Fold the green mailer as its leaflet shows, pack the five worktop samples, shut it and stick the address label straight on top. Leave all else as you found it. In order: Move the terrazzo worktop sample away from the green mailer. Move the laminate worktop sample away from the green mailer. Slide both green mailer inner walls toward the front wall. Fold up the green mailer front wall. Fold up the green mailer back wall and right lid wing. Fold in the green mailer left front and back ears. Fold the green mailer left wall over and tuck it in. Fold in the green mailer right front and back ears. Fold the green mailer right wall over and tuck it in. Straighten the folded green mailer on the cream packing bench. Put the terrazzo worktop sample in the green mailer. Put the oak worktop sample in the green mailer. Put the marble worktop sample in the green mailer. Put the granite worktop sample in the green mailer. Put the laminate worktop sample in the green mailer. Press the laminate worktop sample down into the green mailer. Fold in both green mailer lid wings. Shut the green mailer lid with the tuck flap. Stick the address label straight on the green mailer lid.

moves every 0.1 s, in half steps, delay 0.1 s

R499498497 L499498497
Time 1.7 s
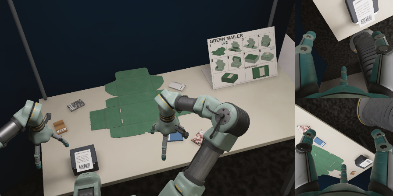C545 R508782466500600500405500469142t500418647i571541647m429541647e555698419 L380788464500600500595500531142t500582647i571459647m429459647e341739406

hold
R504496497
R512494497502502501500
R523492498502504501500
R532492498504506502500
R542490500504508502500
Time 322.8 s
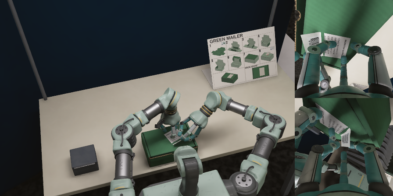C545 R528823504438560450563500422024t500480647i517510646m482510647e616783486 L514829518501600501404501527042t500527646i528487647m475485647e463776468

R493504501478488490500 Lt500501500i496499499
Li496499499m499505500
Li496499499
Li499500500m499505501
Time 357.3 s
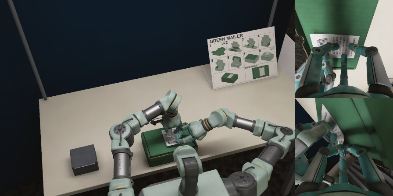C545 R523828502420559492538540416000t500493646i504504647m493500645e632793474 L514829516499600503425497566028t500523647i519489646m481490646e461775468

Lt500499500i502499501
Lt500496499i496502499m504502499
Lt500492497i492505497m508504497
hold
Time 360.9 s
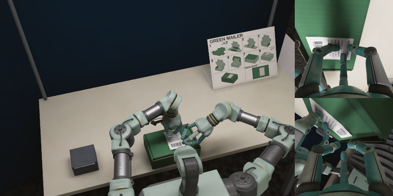C545 R530821496424560474540511409022t500481647i517510647m483510646e633789473 L514829516499600504425497566020t500518645i515490645m485490645e461775468

hold
hold
hold
hold
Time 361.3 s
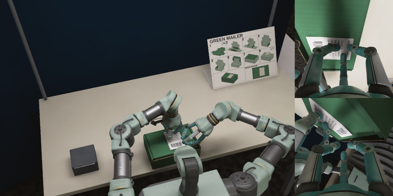C545 R530821497424560474540511409022t500481647i517510647m483510646e633789473 L514829516499600504425497566020t500518645i515490645m485490645e461775468

R499500502
hold
hold
hold
R519486507t500496500i504502500m497502500 L495496497t500504501
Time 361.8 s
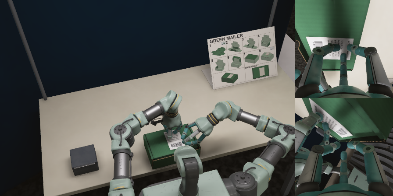C545 R530821497424560474540511409022t500481647i517510647m483510646e633790473 L514829516499600504425497566020t500518645i515490645m485490645e461775468

R541472515t500487500i511506500m489506500 L496476498500496500500t500505502i504499502m495499502
R567458523t500481500i516509500m484509500 L499472497498482499500t500508502i507497502m493497502
R581452525t500485500 L505476494499464497500t500507501i507496501m493496501
R590450525 L510488489497446496500i506497500
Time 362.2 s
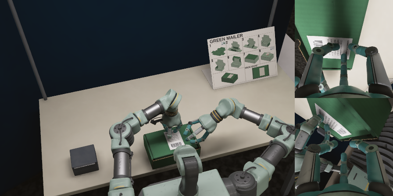C545 R538817500424560474539511409049t500466647i528516647m472516646e638786470 L514827516499600503422497562031t500524647i520488647m480488647e461773468

R595450528 L510496489497436496500t500503500
R598452531 L508504493496444498500
R596454530 L504512495496460498500
R583458526 L502518496498478499500
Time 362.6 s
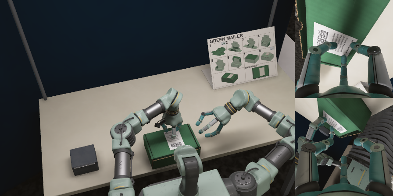C545 R554808505424560474539511409060t500462647i533519647m467519646e642782465 L516827515500600501405499533040t500528647i524486646m476486647e463775468

R568466521 L500522496
R540478510 L500516496
R518488504 L497508496
L498498495m499500500
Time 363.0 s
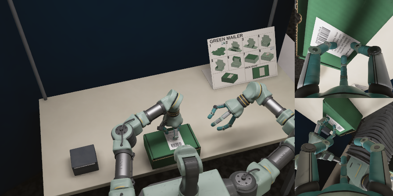C545 R565803509424559474539511409060t500462647i533519647m467519646e644780463 L516829515500600501403500526040t500528647i525486646m476486646e463777468

L499486488
L504482473
L509480458
L510494456
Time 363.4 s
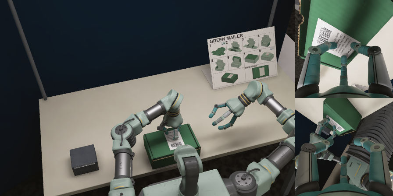C545 R566804509424560474540511409060t500462647i533519647m467519646e644780463 L516827513500600500403500526040t500528647i525486646m475486647e461776468

L506506465
L503520479
L501522489
L500516496
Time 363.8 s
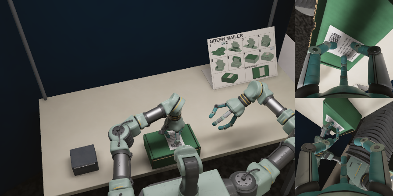C545 R566803509424560474540511409060t500462647i533519647m467519646e644780463 L518829507500600501404500526040t500528647i525486646m475486647e459778468

L500508496
R499498497 L501496494498504499500
L500482491498510499500
L502478487498528499500
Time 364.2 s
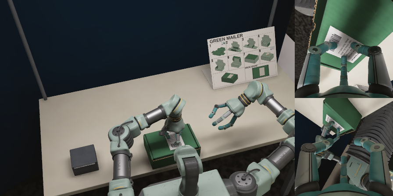C545 R566804509424560474540511409060t500462647i533519647m467519646e644780463 L518829507500600500404500528041t500528647i525486646m475486646e459777468

L501478485500546500500
L502488481500564500500
L503494479500576500500e498492499
Re498494504 L504498478500582500500
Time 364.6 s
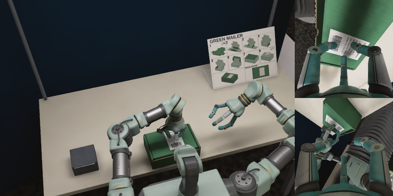C545 R566803509424560474540511409060t500462647i533519647m467519646e644780463 L518826505500600500415500553041t500528647i525486646m475486646e458774468

L504498478500584500500
L503496479500582500500
L503500479500578500500
L501504483500562500500
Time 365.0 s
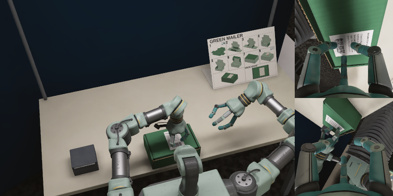C545 R566803509424560474540511409060t500462647i533519647m467519646e644779463 L519826502500600500450500587041t500528647i525486646m475486646e457772468

L502512487500544500500
L500518491500524500500
L501524494
hold
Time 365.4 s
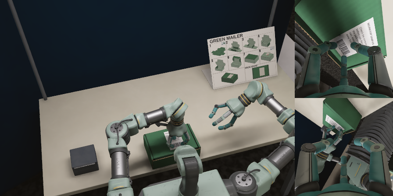C545 R566803509424560474540511409060t500462647i533519647m467519646e644779463 L520829500500600500474500597041t500528647i525486646m475486646e457773468

L499508497
L499492497
L499478497m501500500
L499474497
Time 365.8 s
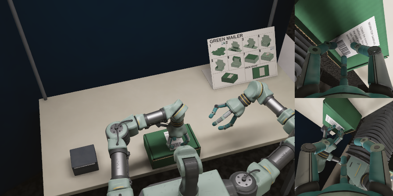C545 R566803509424560474540511409060t500462647i533519647m467519646e644779463 L520829500500600501474499597041t500528647i525486646m475486646e457772467

hold
hold
hold
hold
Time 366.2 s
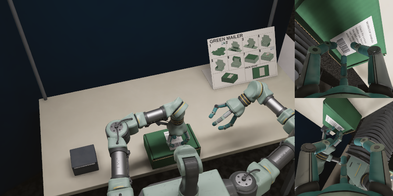C545 R566803509424560474540511409060t500462647i533519647m467519646e644779463 L520826500500600500474500597040t500528647i525486646m476486646e457770467

hold
L497472496t500508500i507496500m492496500
L492446494t500517500i514492500m485492500
L468430489t500519500i516490500m483490500
L438432482i512493500m488493500
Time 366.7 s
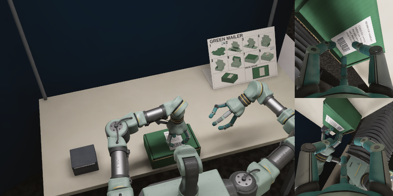C545 R566803509424560474540511409060t500462647i533519647m467519646e644779463 L519821500500600500474500597060t500539647i533481647m467481647e456766467

L408440474e417470478
L390450470
L383456467
L381460466
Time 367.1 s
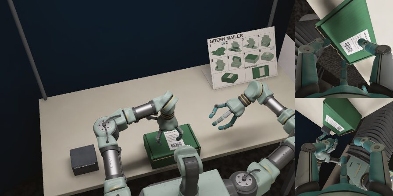C545 R566803509424560474540511409060t500462647i533519647m467519646e644779463 L504811496500600501474499597080t500548647i541476646m459476647e439761462

L381458466
L381458466
L383460467
L387462467
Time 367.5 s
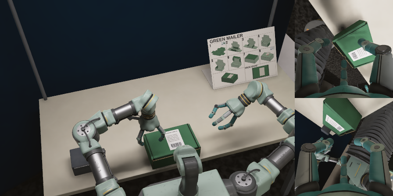C545 R566803509424560474540511409060t500462647i533519647m467519646e644779463 L481804490500600501474499597080t500548647i541476646m458476647e422756453

L403466472
L424472477
L454484485
hold
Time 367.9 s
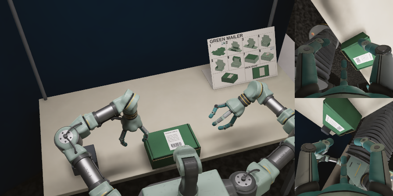C545 R566803509424560474540511409060t500462647i533519647m467519646e644779463 L467799486500600501474500597080t500548647i541476646m458476647e411753444

hold
hold
hold
hold
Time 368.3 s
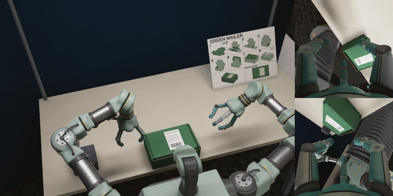C545 R566803509424560474540511409060t500462647i533519647m467519646e644779463 L466799486500600500474500597080t500548647i541476646m458476647e411753444

L522508504t500492500i493504500m507504500
L550522511502502501500t500488500i490506500m510506500
L580538518504502502500t500488500i490506500m510506500e558534554
L596546521t500487500i490506500m511506500
L604548523504500500500t500498500i499501500m502501500
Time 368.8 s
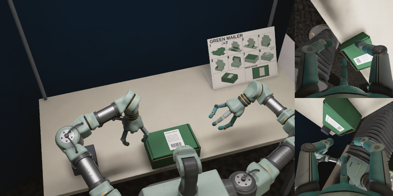C545 R566803509424560474540511409060t500462647i533519647m467519646e644779463 L475804488499600501475499597059t500537647i533481647m467481647e419757451

L606548524506500501500t500491497i489506497m511506497
L606550524506500501500t500496500i497502500m503502500
L606550524506500501500i496502500m504502500
L606550524506500501500t500498500i497502500m503502500
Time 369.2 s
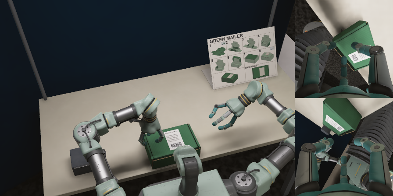C545 R566803509424560474540511409060t500462647i533519647m467519646e644779463 L494812493498600504475496597042t500528646i525485646m475486646e434762460

L602550522t500487495i483510493m517510493
L584552518504500500500t500501500i499500501m500500501
L562554514t500503502i503498502m497498502
L535550506t500507503
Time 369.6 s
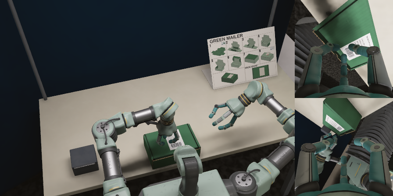C545 R566803509424560474540511409060t500462647i533519647m467519646e644779463 L511822497498600506475494597027t500523645i518490644m482490644e448768466

L517542501
L505534498
L501528498
L501518498
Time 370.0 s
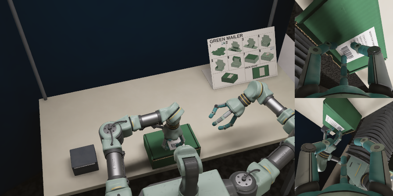C545 R566803509424560474540511409060t500462647i533519647m467519646e644779463 L514829498498600507475493597039t500528647i524486647m477487646e450772466

hold
L498514499m498498501
L498512499
L500496500m497498502
